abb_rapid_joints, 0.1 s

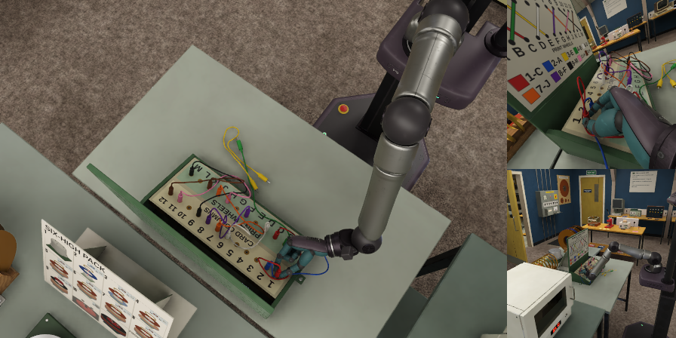R joints -11 77 9 70 68 -65 32, 756 28 929, 89 -9 -45, -4 -99 10, 0, tips 20 39 124, 15 59 126, 7 44 63, -10 43 56, -22 42 51. Torso joints 790. Base. Camera 913 64 2192, -25 -20 -95, -60 80 -1
MoveAbsJ [-11.2,76.9,9.5,70.0,68.1,-65.4,32.4], vmax, fine, tool0;
g_MoveTo 0.0;
Set_thumb [19.9,39.2,124.2];
Set_index [15.4,59.3,125.7];
Set_middle [6.8,44.5,62.8];
Set_ring [-9.8,43.5,55.8];
Set_little [-22.0,41.7,50.8];
Set_torso [789.5];
Set_base [0.0,0.0,0.0];

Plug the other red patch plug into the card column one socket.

MoveAbsJ [-11.6,78.6,9.5,68.0,68.4,-65.6,32.2], vmax, fine, tool0;
g_MoveTo 0.3;
Set_thumb [17.7,60.2,115.4];
Set_index [20.3,35.8,115.9];
Set_middle [6.8,44.6,62.8];
Set_ring [-9.9,43.7,55.5];
Set_little [-21.9,41.6,50.9];
Set_base [-0.1,0.0,0.0];
